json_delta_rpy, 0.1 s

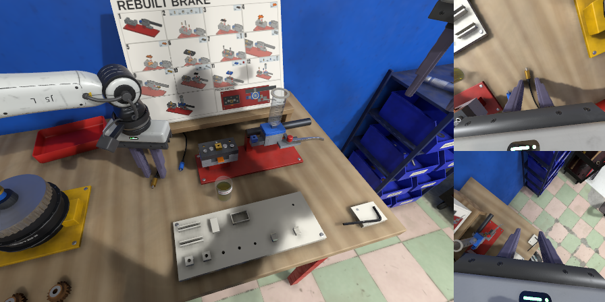R 455 -344 283, 18 -18 -97, -70 -71 0, 48. L 489 193 19, 0 0 -100, 5 100 0, 30. Base. Head 0 48. Camera 149 0 481, 67 0 -74, 0 -100 0

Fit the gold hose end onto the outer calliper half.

{"left": {"position": {"x": -0.2, "y": 0.1, "z": -0.7}}}
